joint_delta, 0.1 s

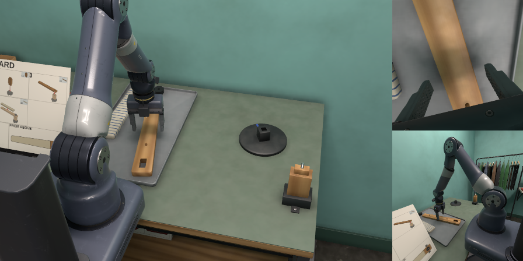R joints -1 48 97 0 35 -12, 478 5 48, 0 0 -100, 22 -98 0, 82. Torso joints 542. Base. Camera -606 -467 1008, 74 21 -64, 25 -97 -2

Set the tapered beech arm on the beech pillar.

R499528498500474501500 B500500500
